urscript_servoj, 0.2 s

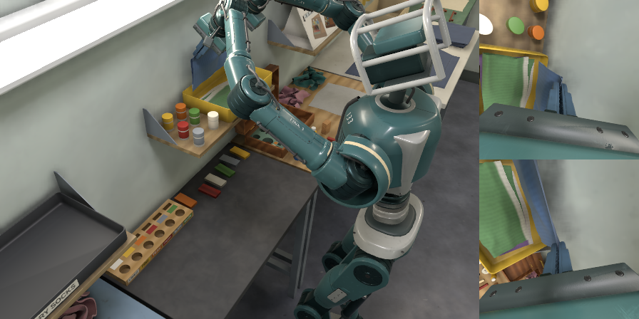R joints 123 24 -93 70 -93 84 -44, 617 -136 1336, 61 -1 -79, 79 0 61, 3. L joints 122 12 -92 63 87 -85 -39, 616 55 1334, 61 0 -79, 79 -1 61, 3. Torso joints 457. Base. Camera -134 1045 1958, 40 -65 -65, -85 -52 0
servoj([2.1499, 0.4141, -1.6240, 1.2171, -1.6173, 1.4723, -0.7655]) # right
rq_move(249) # right
servoj([2.1347, 0.2070, -1.6039, 1.0910, 1.5102, -1.4841, -0.6877]) # left
rq_move(248) # left
set_torso([0.457])
set_base([0.000, 0.000, 0.0000])

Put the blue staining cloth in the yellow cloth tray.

servoj([2.1251, 0.4128, -1.6327, 1.2112, -1.6352, 1.4442, -0.7658]) # right
rq_move(255) # right
servoj([2.1225, 0.2010, -1.6343, 1.0766, 1.5131, -1.4482, -0.6925]) # left
rq_move(240) # left
